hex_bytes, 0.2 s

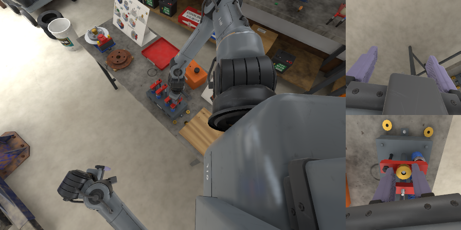R 24 848 446, 1 100 0, -53 0 -85, 32. L -301 718 -23, 0 100 0, 9 0 100, 94. Base. Head -85 68. Camera 1020, 0 93 38, 100 0 0

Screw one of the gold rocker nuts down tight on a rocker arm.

8007FF8007EF806286A86800800800800800800000800800800800800
